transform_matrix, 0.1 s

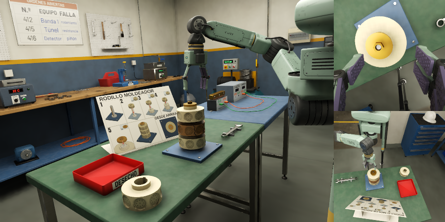R 660 52 1091, 8 3 -100, -29 -96 -6, 76. Base. Camera -29 759 1213, 77 -60 -22, -63 -77 -8
matrix: 0.955 -0.288 0.078 0.660 -0.291 -0.956 0.034 0.052 0.064 -0.055 -0.996 1.091; gripper: 0.076
base: 0.000 0.000 0.000

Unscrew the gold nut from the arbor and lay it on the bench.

matrix: 0.931 -0.364 0.004 0.665 -0.364 -0.931 0.002 0.060 0.003 -0.004 -1.000 1.079
